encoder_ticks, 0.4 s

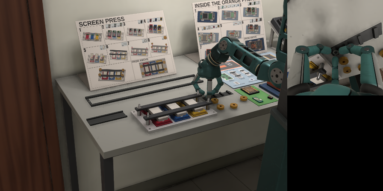R joints -22 -7 106 17 -63 153, 368 148 871, 0 0 -100, -69 -72 1, 23, tips 0 -20 136, 17 10 136, -17 10 136. Torso joints 802. Base. Camera -949 647 1596, 87 -16 -46, -17 -98 1
1797,1972,3255,2241,1328,3791,23,0,-20,136,17,10,136,-17,10,136,802,0,0,2048

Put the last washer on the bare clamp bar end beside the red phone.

1797,1972,3241,2243,1342,3786,24,0,-21,136,17,10,136,-18,10,136,802,0,0,2048
